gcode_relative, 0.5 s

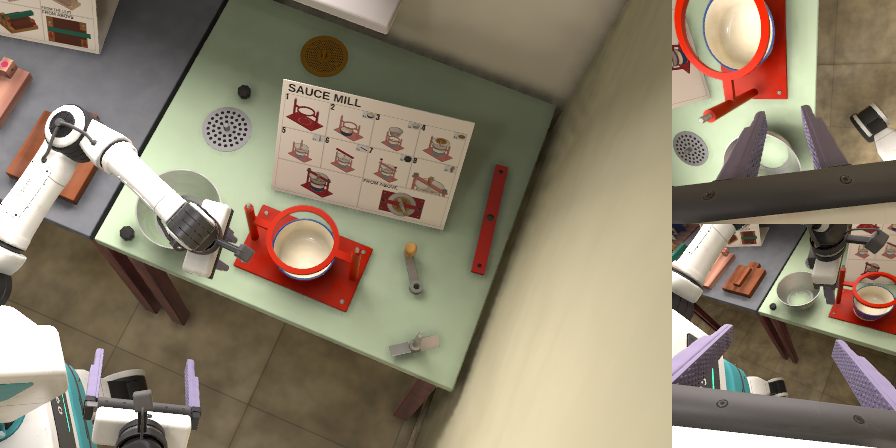R 306 -4 395, 7 74 -67, 89 -35 -30, 128. L 472 212 180, 15 12 -98, -55 -81 -18, 44. Base. Camera 487 -313 1651, 13 33 -94, 95 -31 2

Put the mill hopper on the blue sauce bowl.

T2 G91 G1 X-77.3 Y25.5 Z-34.6 A11.8 B-4.1 C15.6 S44.4
